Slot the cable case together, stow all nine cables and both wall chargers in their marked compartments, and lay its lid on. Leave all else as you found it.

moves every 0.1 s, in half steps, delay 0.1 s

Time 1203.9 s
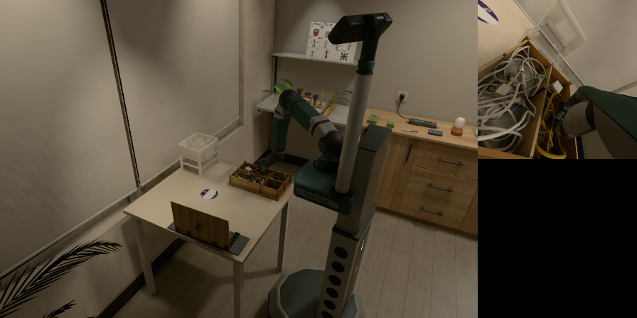C530 R538767677509598519435491576000t514542624i524546624m505549625e563631634

hold
hold
hold
hold
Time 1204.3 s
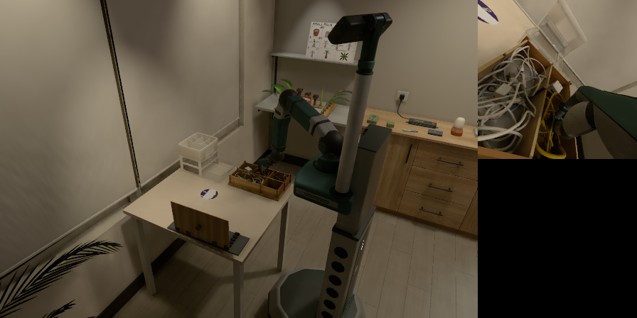C530 R538767677509598519435491576000t514542624i524546624m505549625e563631634

hold
hold
hold
R501504498500492493500
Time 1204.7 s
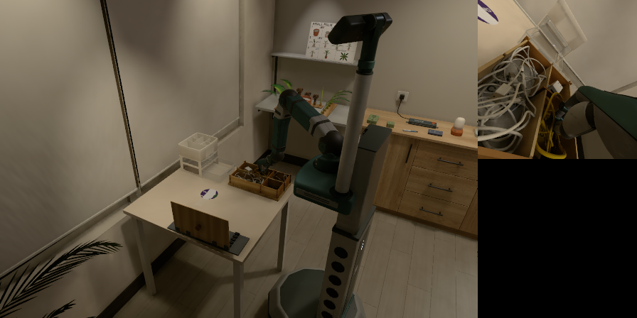C530 R538767677509598519435491576000t514542624i524546624m505549625e563631634

R499510497501484487500
R500512496501482482500
R500512496500482484500
R500512493502480485500
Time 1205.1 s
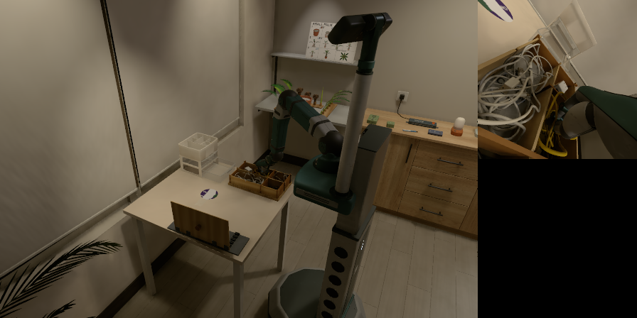C530 R539769676517596521426498567000t514542624i524546624m505549625e562631634

R500512493502482485500
R500508496501488491500
hold
hold
